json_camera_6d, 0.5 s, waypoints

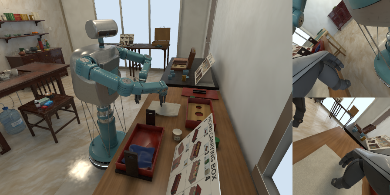R 133 47 1247, 2 88 47, 29 -45 84, 48, tips 15 15 124, 21 78 125, 4 78 125. L -66 26 1292, 2 88 47, 29 -45 84, 43, tips 15 -18 125, 21 -76 126, 4 -75 125. Base. Camera 664, -3 -88 -47
{"right": {"position": [0.133, 0.047, 1.247], "rotation": [-0.956, -0.118, 0.269, 0.292, -0.454, 0.842], "gripper": 0.048, "thumb": [0.015, 0.015, 0.124], "index": [0.021, 0.078, 0.125], "middle": [0.004, 0.078, 0.125]}, "left": {"position": [-0.066, 0.026, 1.292], "rotation": [-0.955, -0.119, 0.271, 0.295, -0.452, 0.842], "gripper": 0.043, "thumb": [0.015, -0.018, 0.125], "index": [0.021, -0.076, 0.126], "middle": [0.004, -0.075, 0.125]}, "base": [0.000, 0.000, 0.000]}

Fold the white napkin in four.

{"right": {"position": [0.133, 0.047, 1.248], "rotation": [-0.956, -0.115, 0.270, 0.293, -0.453, 0.842], "gripper": 0.048, "thumb": [0.015, 0.015, 0.124], "index": [0.021, 0.078, 0.125], "middle": [0.004, 0.078, 0.125]}, "left": {"position": [-0.066, 0.026, 1.292], "rotation": [-0.956, -0.119, 0.270, 0.294, -0.453, 0.842], "gripper": 0.042, "thumb": [0.015, -0.018, 0.125], "index": [0.021, -0.075, 0.126], "middle": [0.004, -0.075, 0.125]}, "base": [0.064, -0.020, 0.004]}
